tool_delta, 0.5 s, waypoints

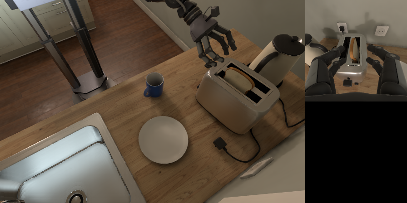R 233 440 437, 63 45 -63, -71 1 -70, 55, tips 18 -36 146, 18 35 146, -18 35 147, -18 -35 147. Camera 711, -1 86 50, 100 1 0

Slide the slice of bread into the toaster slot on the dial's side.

R479499460502500499499t500501500i500500500m500500500r500500500
